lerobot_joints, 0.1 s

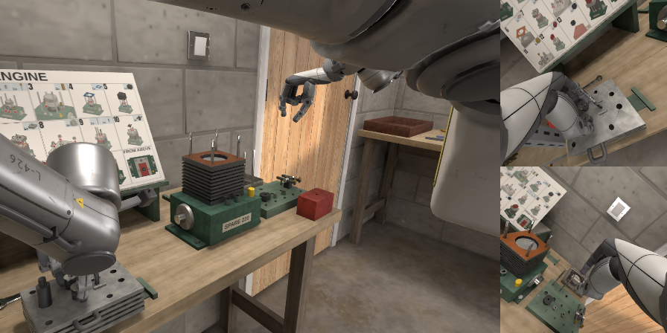R joints 95 84 -112 142 20 -54 101, 571 -226 302, 25 4 -97, 95 16 26, 10, tips 15 32 134, 16 70 135, 7 47 80, -11 43 71. L joints 67 83 -114 124 6 -43 108, 534 364 76, 0 0 -100, -100 -4 0, 41, tips 14 -20 134, 27 -75 135, 6 -78 135, -11 -46 61. Torso joints 690. Base. Camera 42 512 422, 64 -71 -29, -73 -68 6
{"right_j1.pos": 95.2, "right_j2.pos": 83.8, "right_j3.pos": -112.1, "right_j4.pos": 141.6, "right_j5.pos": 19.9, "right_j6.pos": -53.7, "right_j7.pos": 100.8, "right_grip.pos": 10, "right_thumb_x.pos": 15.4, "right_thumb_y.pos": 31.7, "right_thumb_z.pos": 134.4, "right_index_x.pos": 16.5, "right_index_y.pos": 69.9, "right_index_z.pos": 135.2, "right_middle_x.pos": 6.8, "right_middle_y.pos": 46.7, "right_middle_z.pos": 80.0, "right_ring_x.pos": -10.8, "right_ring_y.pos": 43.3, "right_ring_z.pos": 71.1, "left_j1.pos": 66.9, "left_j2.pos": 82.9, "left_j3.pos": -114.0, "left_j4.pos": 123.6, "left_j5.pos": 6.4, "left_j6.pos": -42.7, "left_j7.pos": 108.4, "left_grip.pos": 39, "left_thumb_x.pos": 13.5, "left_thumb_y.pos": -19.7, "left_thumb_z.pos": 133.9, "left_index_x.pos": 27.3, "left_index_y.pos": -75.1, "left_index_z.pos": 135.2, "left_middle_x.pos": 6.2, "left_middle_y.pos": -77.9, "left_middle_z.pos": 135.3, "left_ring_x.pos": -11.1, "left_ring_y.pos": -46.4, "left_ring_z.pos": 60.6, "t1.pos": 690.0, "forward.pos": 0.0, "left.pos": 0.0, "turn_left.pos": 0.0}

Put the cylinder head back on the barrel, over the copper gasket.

{"right_j1.pos": 95.2, "right_j2.pos": 83.8, "right_j3.pos": -112.1, "right_j4.pos": 141.6, "right_j5.pos": 19.9, "right_j6.pos": -53.7, "right_j7.pos": 100.8, "right_grip.pos": 10, "right_thumb_x.pos": 15.6, "right_thumb_y.pos": 31.6, "right_thumb_z.pos": 134.4, "right_index_x.pos": 16.3, "right_index_y.pos": 69.9, "right_index_z.pos": 135.2, "right_middle_x.pos": 6.7, "right_middle_y.pos": 46.7, "right_middle_z.pos": 80.1, "right_ring_x.pos": -11.2, "right_ring_y.pos": 43.3, "right_ring_z.pos": 71.1, "left_j1.pos": 66.9, "left_j2.pos": 82.9, "left_j3.pos": -113.9, "left_j4.pos": 123.6, "left_j5.pos": 6.6, "left_j6.pos": -43.0, "left_j7.pos": 108.4, "left_grip.pos": 25, "left_thumb_x.pos": 16.6, "left_thumb_y.pos": -60.9, "left_thumb_z.pos": 119.9, "left_index_x.pos": 23.3, "left_index_y.pos": -56.1, "left_index_z.pos": 129.3, "left_middle_x.pos": 5.8, "left_middle_y.pos": -55.8, "left_middle_z.pos": 127.2, "left_ring_x.pos": -11.1, "left_ring_y.pos": -46.5, "left_ring_z.pos": 60.4, "t1.pos": 689.9, "forward.pos": 0.0, "left.pos": -0.1, "turn_left.pos": 0.0}
